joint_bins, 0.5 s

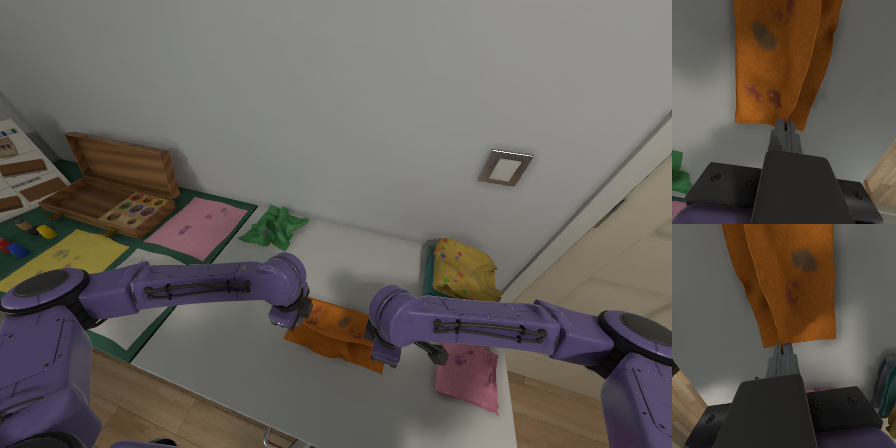R joints 68 40 92 132 -77 -114 52, 329 -78 857, 7 -2 -100, 97 -22 7, 2. L joints 73 51 91 129 -78 -103 7, 378 129 857, 7 -2 -100, -97 22 -7, 2. Torso joints 737. Base. Head 6 46. Camera 131 8 1454, 69 7 -72, 10 -100 0

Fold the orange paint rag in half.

115 125 120 129 106 131 133 0 118 131 120 132 108 137 129 3 128 128 128 128 128 128
